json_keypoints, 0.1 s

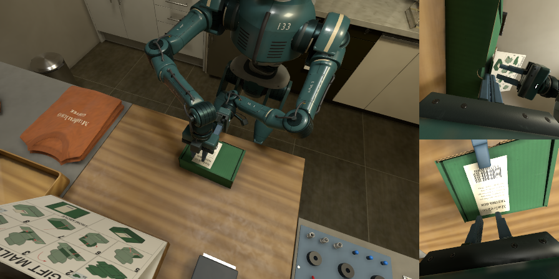R 539 -32 912, 10 0 -99, -5 100 0, 28. L 434 -22 881, 99 3 -16, 16 0 99, 0. Base. Camera 872 135 1594, -51 -20 -84, -44 90 5
{"right": {"points": [526.3, -32.6, 1031.2, 539.9, -56.2, 911.9, 537.6, -8.0, 911.9]}, "left": {"points": [315.8, -26.1, 900.6, 435.8, -21.9, 891.3, 432.6, -22.0, 871.5]}, "base": [0.0, 0.0, 0.000]}

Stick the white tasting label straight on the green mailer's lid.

{"right": {"points": [526.8, -20.2, 1007.3, 540.9, -43.3, 887.9, 538.5, 4.9, 888.1]}, "left": {"points": [315.8, -26.3, 901.2, 435.7, -22.0, 891.8, 432.5, -22.0, 872.0]}, "base": [0.1, -0.1, 0.000]}
